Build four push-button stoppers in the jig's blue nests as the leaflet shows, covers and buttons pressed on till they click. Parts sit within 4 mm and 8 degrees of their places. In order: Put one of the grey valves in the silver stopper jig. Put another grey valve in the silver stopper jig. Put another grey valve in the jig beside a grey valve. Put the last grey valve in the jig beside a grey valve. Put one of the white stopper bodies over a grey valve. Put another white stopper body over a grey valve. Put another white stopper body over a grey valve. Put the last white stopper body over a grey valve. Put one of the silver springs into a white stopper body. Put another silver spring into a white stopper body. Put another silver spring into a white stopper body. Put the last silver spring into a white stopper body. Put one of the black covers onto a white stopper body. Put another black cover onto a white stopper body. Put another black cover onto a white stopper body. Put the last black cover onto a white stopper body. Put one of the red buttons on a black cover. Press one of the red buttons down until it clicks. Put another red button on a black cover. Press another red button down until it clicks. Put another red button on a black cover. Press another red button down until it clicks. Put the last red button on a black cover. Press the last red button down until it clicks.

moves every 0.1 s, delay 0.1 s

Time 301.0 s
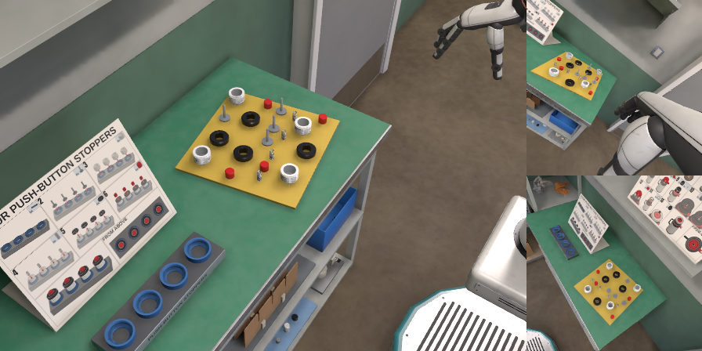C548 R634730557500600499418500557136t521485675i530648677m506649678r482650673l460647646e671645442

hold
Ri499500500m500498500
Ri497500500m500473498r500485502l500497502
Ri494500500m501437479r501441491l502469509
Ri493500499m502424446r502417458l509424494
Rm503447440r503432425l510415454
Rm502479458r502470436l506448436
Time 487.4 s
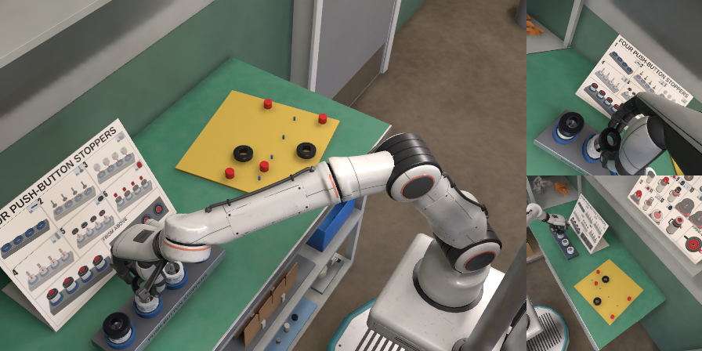C548 R436773413499600503417497556048t522531676i533600678m508601677r486560580l469560572e566690425

hold
hold
hold
hold
R502498502
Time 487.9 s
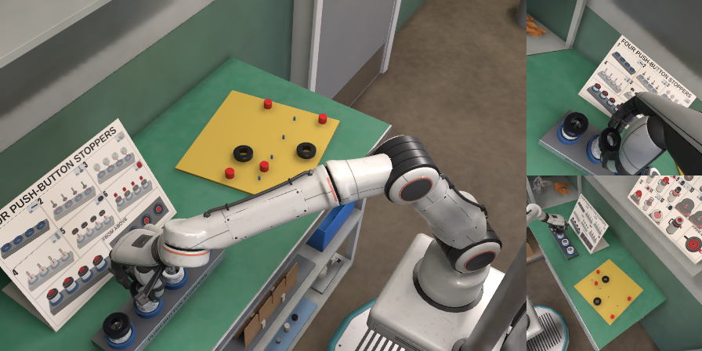C548 R436774412498600502417497556048t522531676i533600678m508601677r486560580l469560572e566691424

Rt501531492m500485496r499501499
hold
hold
R501504500
R502509500
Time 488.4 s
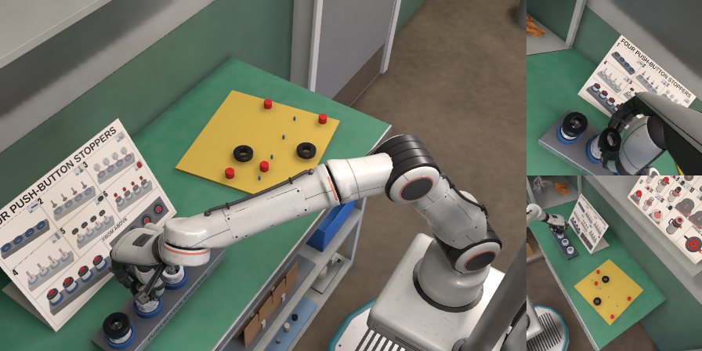C548 R436774412498600502417497556048t521531676i533600678m509601678r485561579l469560572e566691424

R502513500
R501512500500500501500
R501511500
R502508500
R502507500
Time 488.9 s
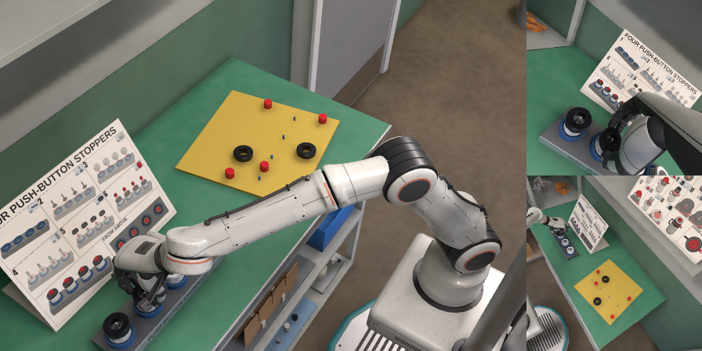C548 R436781412497600502417497556048t521531676i533600678m509601678r485561579l469560572e565691424

R502510500
R502512501
R502514501
R502514501
hold
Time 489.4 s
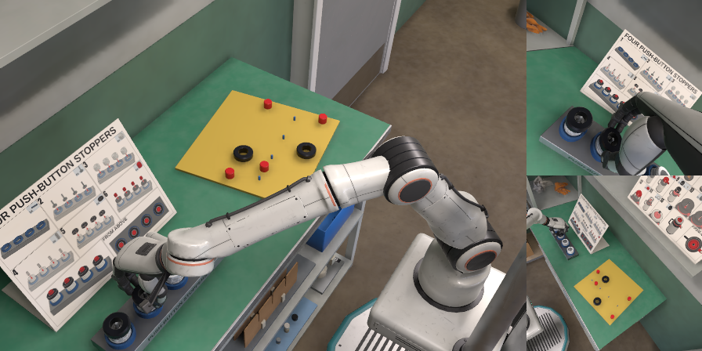C548 R436781412496600502417496555048t520531676i533599678m509601677r485561579l469560572e565691424

R502509501
R502504501
R502501501
R502499501
hold
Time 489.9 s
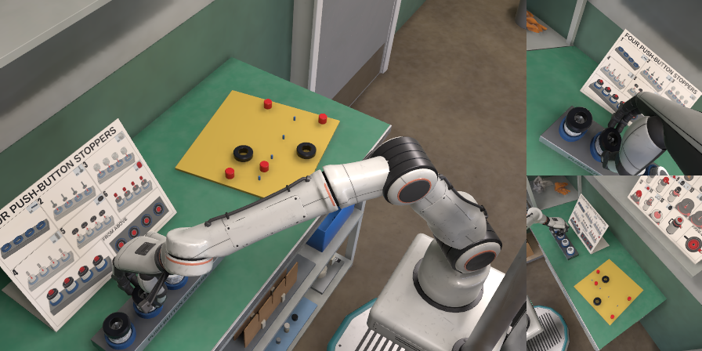C548 R436781412497600502417497556048t520531676i533599678m509601678r485561579l469560572e565691424

hold
Rt503524495i499489498m500488497
Rt501508499i500496499m500496499
Rt500499500i500501500m500501500
hold
Rt500499500i499502500m500502500
Rt500498500i500502500m500502500
Rt500495500i500507500m500505500r500499502l500499502
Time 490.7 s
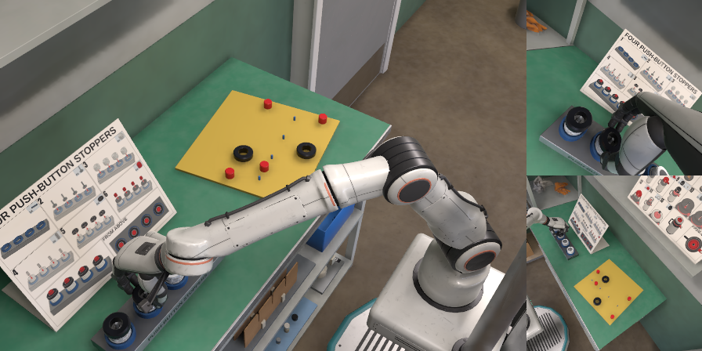C548 R436781412498600502417497556053t521528677i533602678m509604678r485561579l469560572e565691424

Rt500492500i500509500m500508500l500500504
Rt501494500r500497508l500498505
Rt501497500r500498506l501497508
hold
Rr500500503l501500503
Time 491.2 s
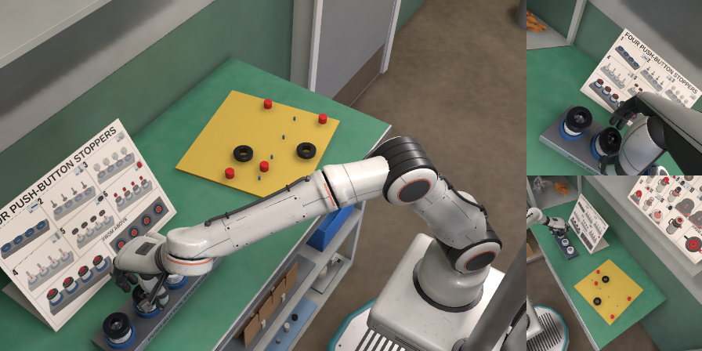C548 R436781412498600502417497556069t521521677i533611678m509612678r486558587l469556580e565691424

R501497500r500500503l501500502
R501489501r500500503l501500502
R503482504r500500503
R511481519r500500503l501499501
R519486534500499500500l501499501
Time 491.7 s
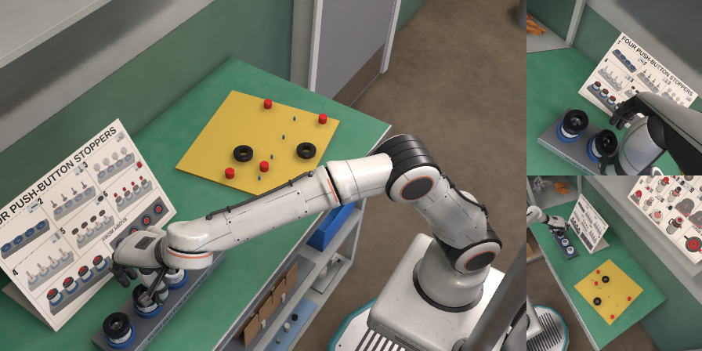C548 R437776413497600502417497556070t521521677i533611678m509612678r486558591l469556584e566690424

R524491544500498500500r500499502
R525495546500498500500
R525497546500498500500r500500501
R526498547500497499500
R526499548500497499500
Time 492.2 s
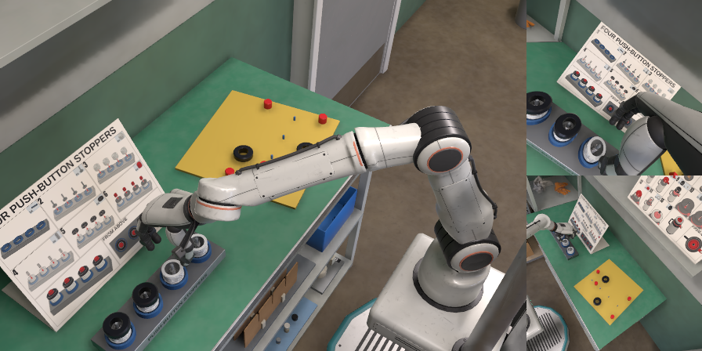C548 R449773438497600502415497552070t521521677i533611678m509612678r486557594l470555585e580682434

R525499548500497500500
R524498548500496500500
R523498548501496500500
R522499549501496500500
R522499549500496500500
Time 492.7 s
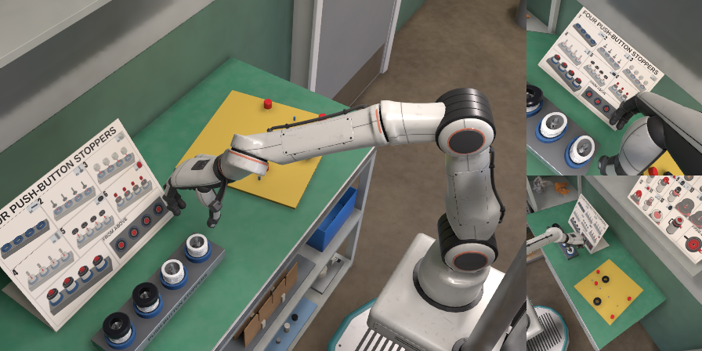C548 R461773464497600501411497545070t521521677i533611678m509612678r486557594l470555585e592677441

R521499549500497500500
R521499550500497499500
R520499550501496499500
R519498550501496500500
R519499550501497500500
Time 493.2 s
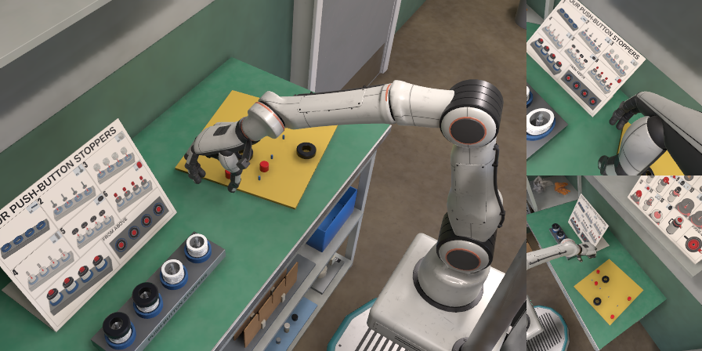C548 R472773491497600501408497538070t521521677i533611678m509612678r486557594l470555585e597676446

R519500551501497500500
R518501550500497500500
R518502550500497500500
R518506550501497500500
R517511548501498500500
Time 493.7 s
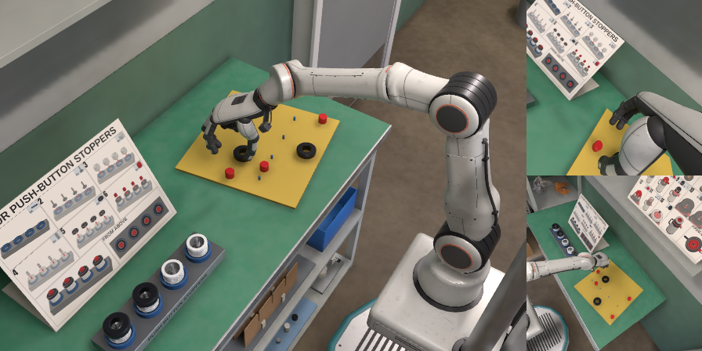C548 R480774519497600500405497532070t521521677i533611678m509612678r486557594l470555585e595678454

R515518543501499500500
R513524534
R508524520501500500500
R504519508
R501510501
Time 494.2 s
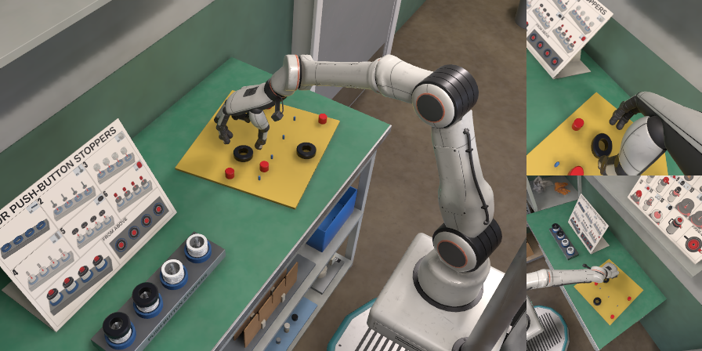C548 R486785537497600500405497530070t521521677i533611678m509612678r486557594l470555585e590682464

R501503499
hold
hold
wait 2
R500499499
hold
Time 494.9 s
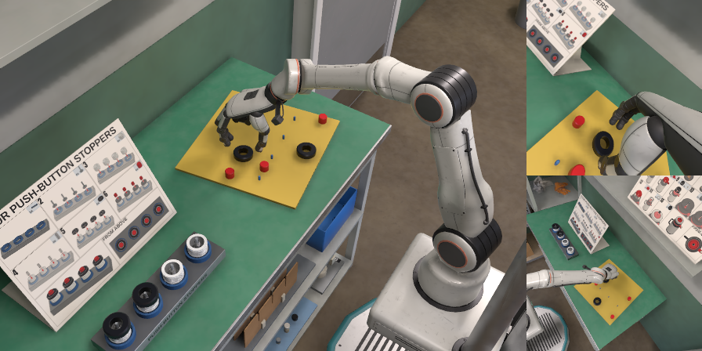C548 R486787537497600501405497530070t521521677i533611678m509612678r486557594l470555585e589682465

R500499499
hold
hold
hold
R501509499
R501518499
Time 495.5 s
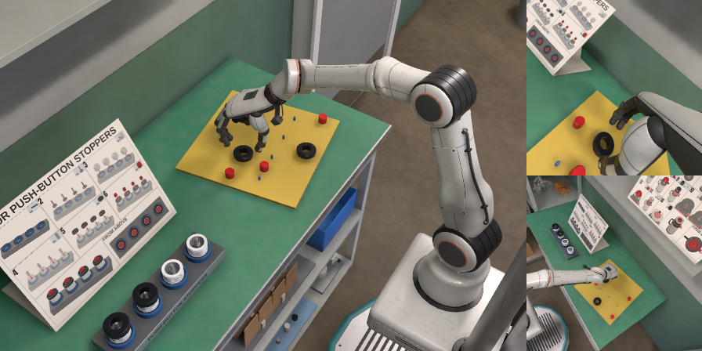C548 R486787537497600501405497530070t521521677i533611678m509612678r486557594l470555585e589682465

R501520499
R501515500
R501508500
R501502500
R501499500500500500500t500501500
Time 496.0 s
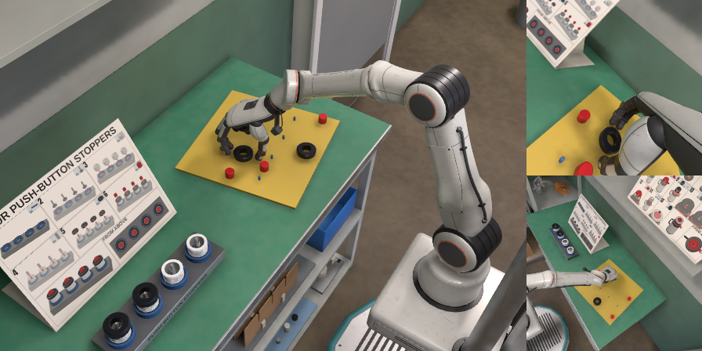C548 R486795537497600501405497530070t522521677i533611678m509612678r486557594l470555585e587684467

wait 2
R501499499t500503500i500497500m500497500
Rt500505500i500495500m500495500
Ri500495500m500495500
Rt500504500i500495500m500495500
Rt500504500i500495500m500495500
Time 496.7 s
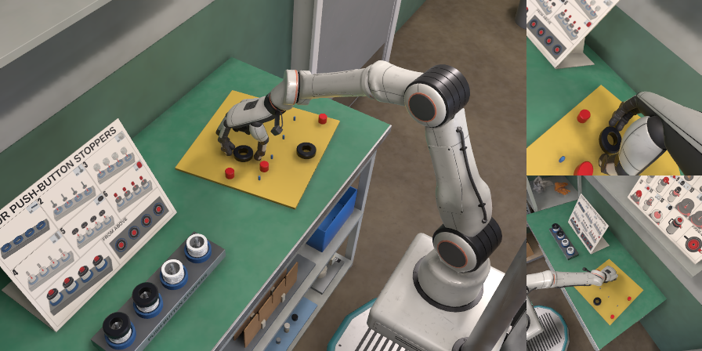C548 R486795537498600501405497530061t522525677i533607678m509608678r486557594l470555585e587684467

Rt500504500i500495500m500495500
Rt500504500i500495500m500495500
Rt499500500i500495500m500495500
Rt500501500i500499500m500499500
Rt501513498i500496499m500495498r500500498l500501498
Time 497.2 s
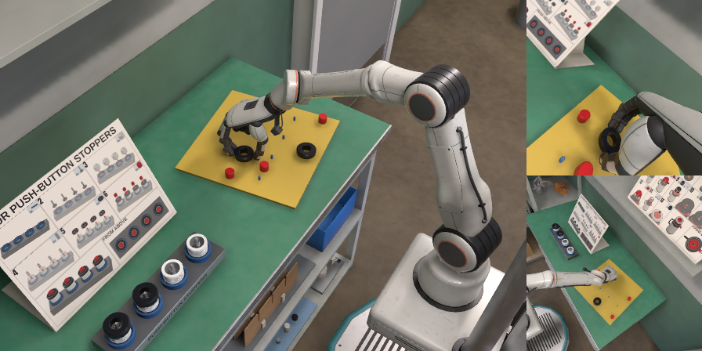C548 R486795537497600501405497530052t521527677i534600678m509601678r486557594l470555585e587684467

Rt502526495i499491498m500490497r500500496l501500496
Rt502533492i498486497m499486495r500500496l501501496
Rt502531492r500500496l501501496
R501498500t502532492i498484496m499483495r500500496l501501496
R501495500r500501496
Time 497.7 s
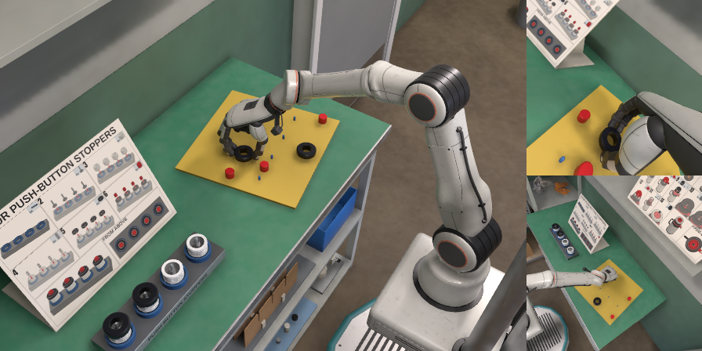C548 R486795537497600501405497530048t522531676i533600678m508601678r486557588l470557579e587684467

R500487500t502531492r500501496l500501497
R500478498r500501496l500501497
R498466492
R495459484r499501497l500501497
R491461471
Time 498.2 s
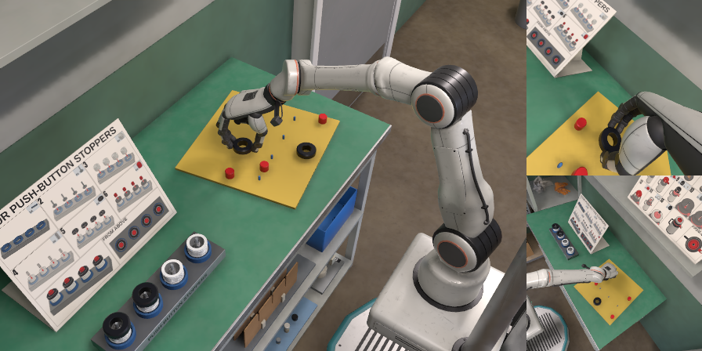C548 R485784535497600501405497530048t522530676i533599678m508600678r486558583l470558575e589682464

R487469460r499502498l500501498
R483480453500502500500
R482487450499503500500
R482494448499504500500r500502499
R482497449500504500500
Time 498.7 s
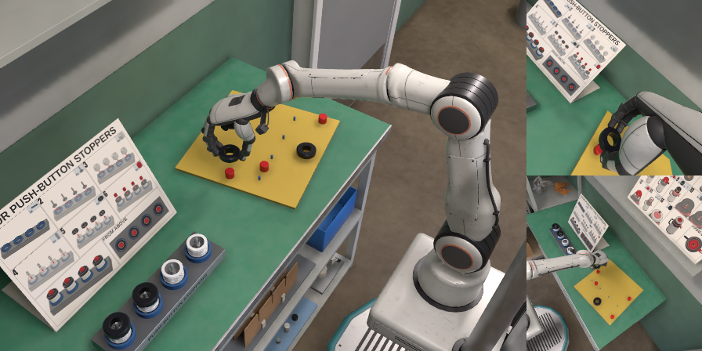C548 R477771511497600501406497534048t522530676i533599678m508600678r485560580l469559573e595677452

R482499447500504500500
R482498448499505500500
R482499448499505500500
R482499449499505500500
R482499448499505500500
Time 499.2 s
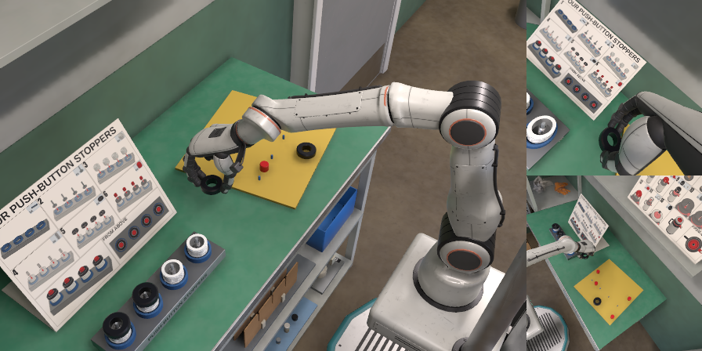C548 R467771483498600502409497542048t522530676i533599678m508600678r486561580l469559572e596676445

R482499448499505501500
R482499448499505501500
R482499449499505500500
R482499449500504500500
R483501449500503500500
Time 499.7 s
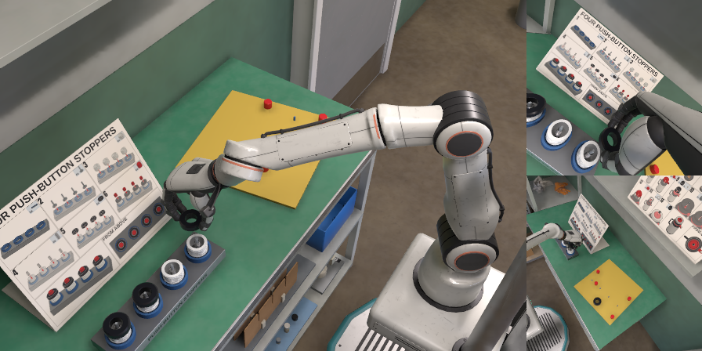C548 R457771454498600502414497552048t522530676i533599678m508600678r486561580l469559572e590678440

R483501451499503500500
R485502455499502500500
R489505468499501500500
R494507481
R498505492
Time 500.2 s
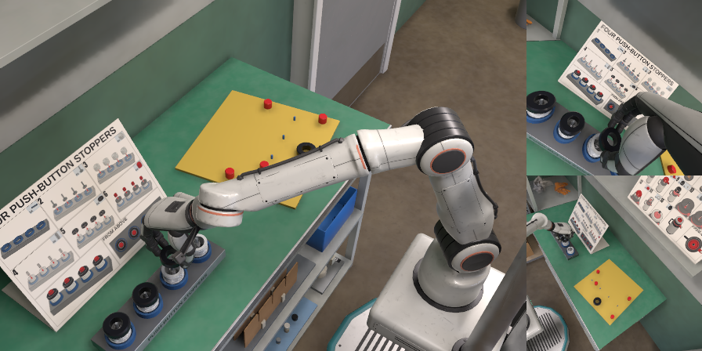C548 R449773432498600502417497555048t522530676i533599678m508600678r486561580l469559572e580681433

hold
hold
hold
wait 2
R502499501
hold
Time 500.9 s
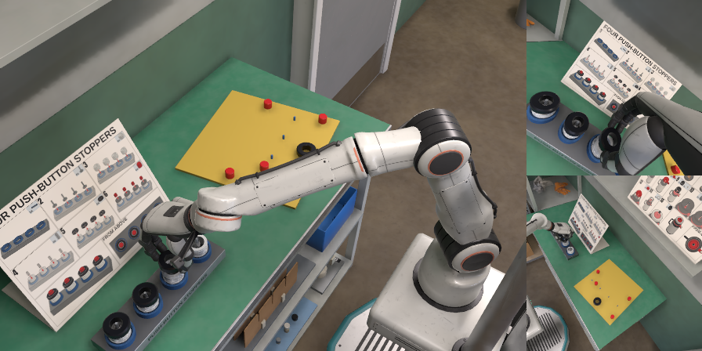C548 R449774430498600501417498555048t522530676i533599678m508600678r486561580l469559572e579682432

R502498501
hold
R501499501501501500500
hold
R501502500
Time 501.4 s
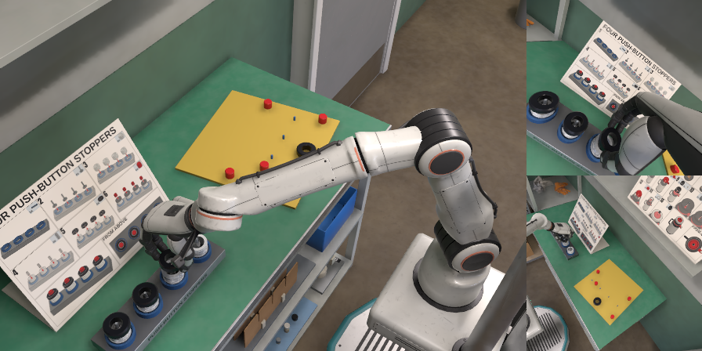C548 R449774431498600502417497556048t522530676i533599678m508600678r486561580l469559572e579682432

R500506501
R500511501
R500513501
R501512500
R501509500
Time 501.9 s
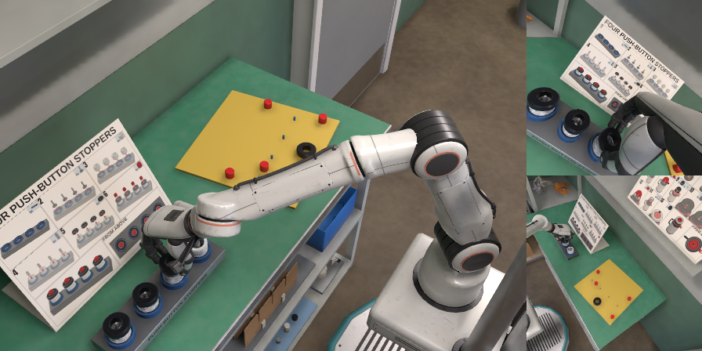C548 R449779431498600502417497556048t522530676i533599678m508600678r486561580l469559572e578683432

R501507500
R502508500
R502510500
R502513501500500500500
R502514501
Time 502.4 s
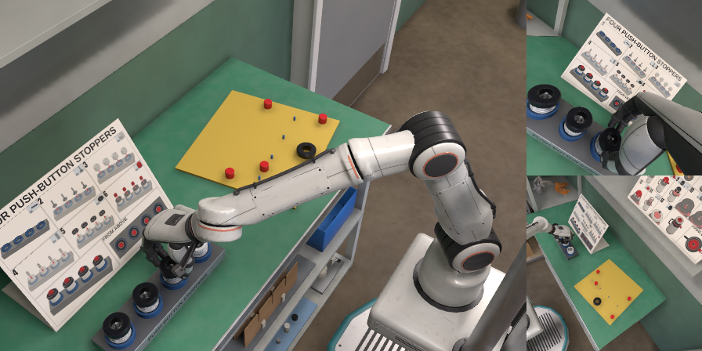C548 R449781431497600502417497556048t521530676i533599678m508600678r486561580l469559572e577683432

hold
R502510501
R502506501
R502502501
R502499501
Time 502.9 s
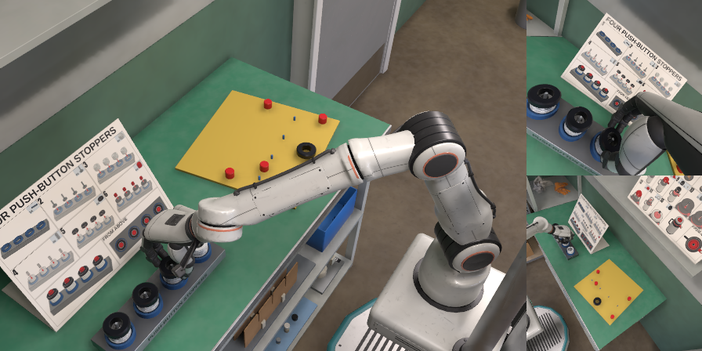C548 R449781431497600502417497556048t521530676i533599678m508600678r486561580l469559572e577683432

R502498500
hold
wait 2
R501499501t501516497i499492499m500492498
Rt500501500i500499500m500499500
Rt500499500i500501500m500501500
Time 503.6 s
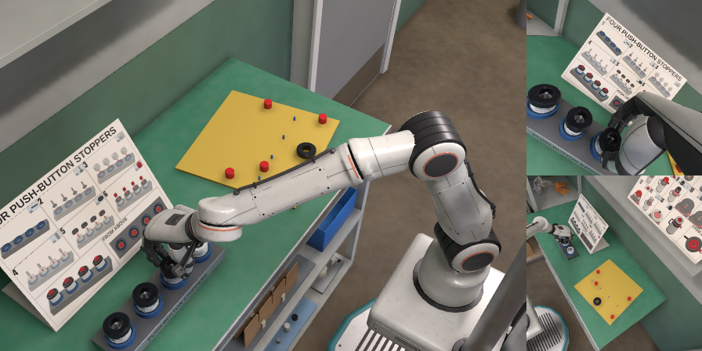C548 R449781431498600502417497556048t521530676i534599678m508600678r486561580l469559572e577683432

Rt500499500i500502500m500502500
Rt500499500i500502500m500502500
Rt500498500i500502500m500502500
Rt500492500i500509500m500509500r500497504l501498504
Ri500509500r500496505l500498504
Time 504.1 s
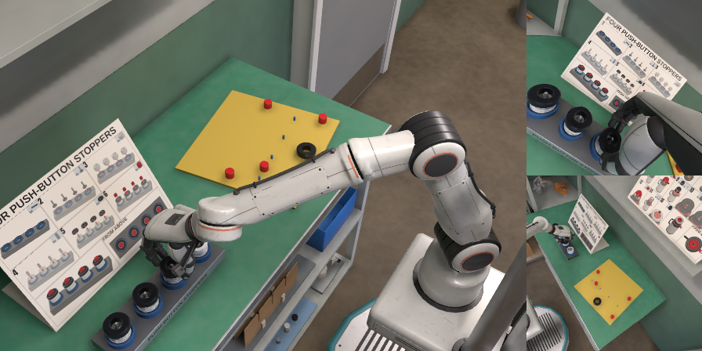C548 R449781431498600502417497556056t521526677i534603678m508604678r486561580l469559572e577683432

Rt500496500i500507500m501506500r500497509l501497505
Rr500499507l501499507
Rm501500499r500500506
Rr500500503l500500505
R501494500r500500503
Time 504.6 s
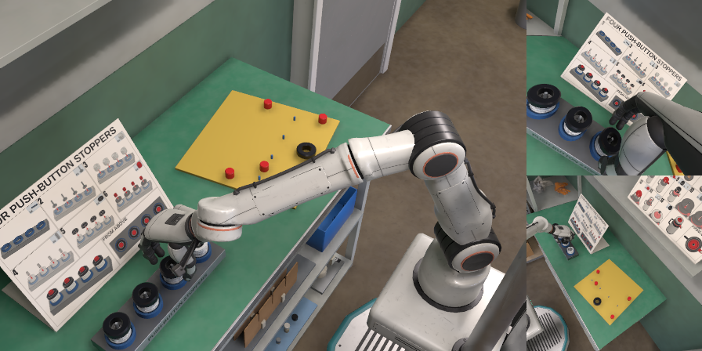C548 R449781431498600502417497556069t521521677i534611678m509611678r486557591l470556582e577683432

R502485501
R509480510l501500501
R520483525
R529489536
R533494541
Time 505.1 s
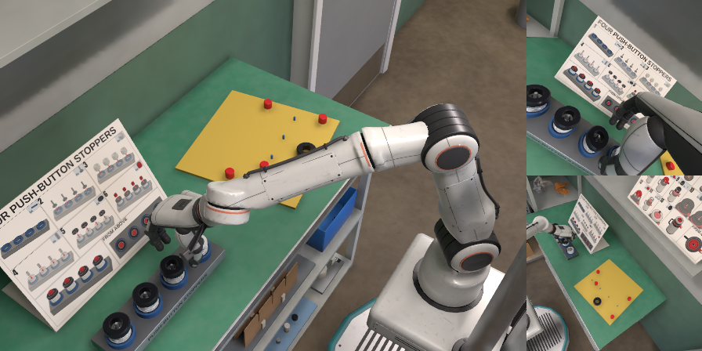C548 R454774438497600502417497556069t521521677i534611678m509611678r486557593l470556584e583680434

R535497543
R535498543500499499500
R535498543
R534499543
R534499543
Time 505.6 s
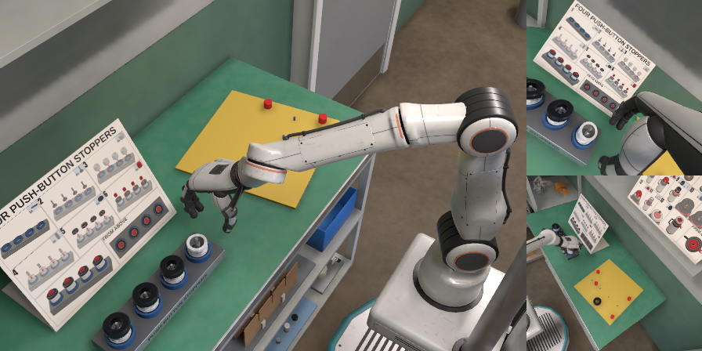C548 R472773461497600501416497554069t521521677i534611678m509611678r486557593l470556584e600675439

R534499543501500500500
R534499543501499500500
R534499543
R534499543
R534499542500500499500
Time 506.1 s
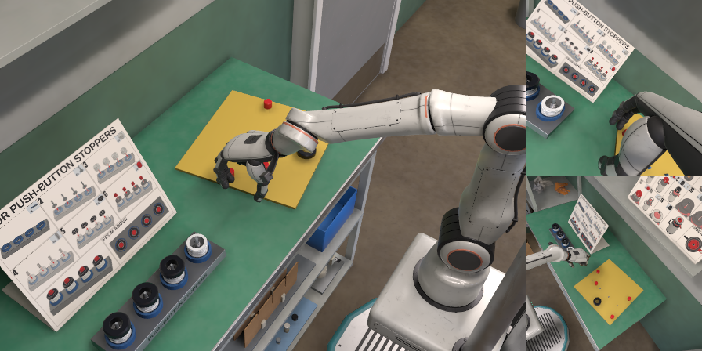C548 R490773485497600501415497553069t521521677i534611678m509611678r486557593l470556584e614674439

R534500542
R534500544501499499500
R534499543
R534499543
R534501543
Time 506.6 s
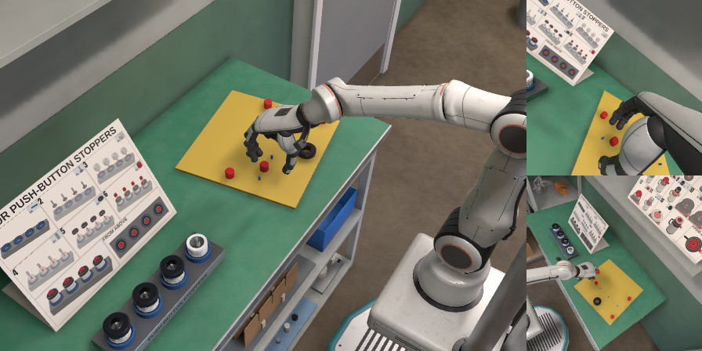C548 R508773509497600501415497552069t521521677i534611678m509611678r486557593l470556584e618674437

R534502543501499499500
R534504543
R533508541
R531516539
R527524533
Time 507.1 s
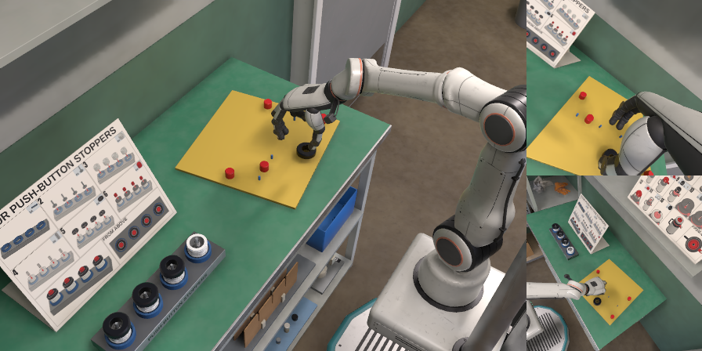C548 R525776532497600501414497551069t521521677i534611678m509611678r486557593l470556584e615674440

R519527523
R510524511
R503517503
hold
R500501499
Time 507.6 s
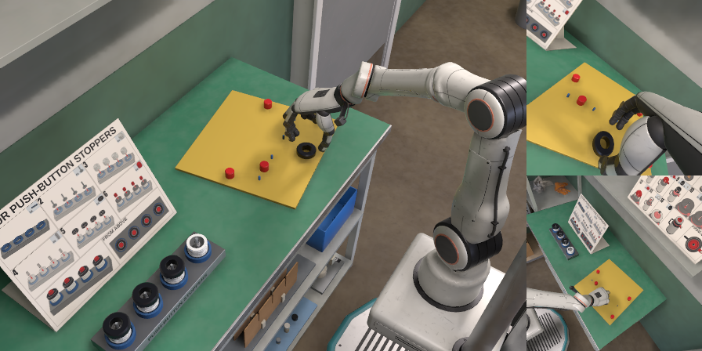C548 R532787541497600501414497551069t521521677i534611678m509611678r486557593l470556584e610675449

hold
hold
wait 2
R500500499
R499500498
hold
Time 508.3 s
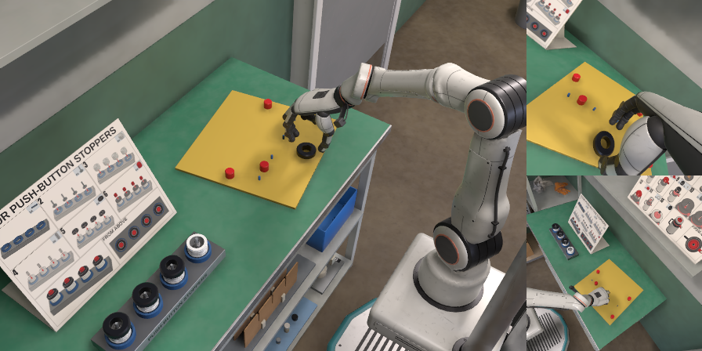C548 R532787541497600501414497551069t521521677i534611678m509611678r486557593l470556584e610675449

hold
hold
R501508501
R501516501
R501519500
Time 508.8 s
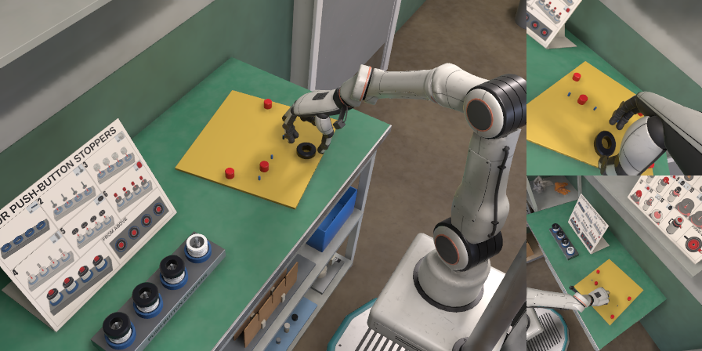C548 R532790541498600501414497551069t521521677i534611678m509611678r486557593l470556584e610675449

R501514500
R501507500
hold
R500500499
hold
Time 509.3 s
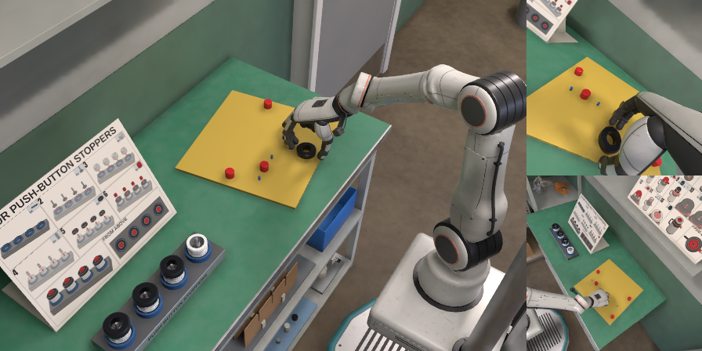C548 R532795541497600501414497551069t521521677i534611678m509611678r486557593l470556584e608675452

Rt500503500i500497500m500498500
Rt500505500i500495500m500496500
Rt500505500i500495500m500496500
Rt500505500i500495500m500496500
Rt500499500i500495500m500496500
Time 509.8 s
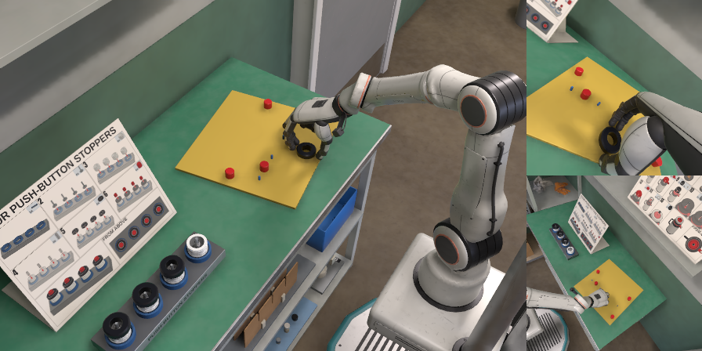C548 R532795541498600501414497551061t521525677i534606678m509607677r486557593l470556584e608675452

Rt500499500i500495500m500496500
Ri500495500m500496501
Ri500495500m500496501
Ri500495500m500495500
Ri500495500m500494500
